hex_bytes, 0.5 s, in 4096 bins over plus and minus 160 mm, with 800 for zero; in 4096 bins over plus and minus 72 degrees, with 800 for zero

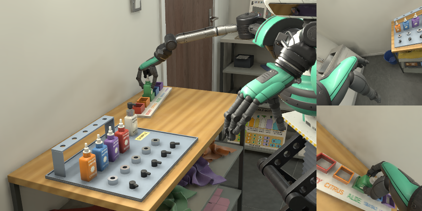R -64 559 1783, 0 100 0, -96 0 29, 26, tips 15 25 124, 24 66 125, 7 67 125, -10 42 56, -22 42 51. L 195 362 826, 0 100 0, 99 0 16, 96, tips 15 12 123, 21 -106 124, 4 -106 125, -13 -107 122, -28 -104 102. Base. Camera 636, -1 34 94, 100 3 0

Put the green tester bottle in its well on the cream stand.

7FB8056FE800800800A657E76EC8378198B281E802898820800800800800800800800800800800800800000800800800800800800800800800800800800800800800800800800
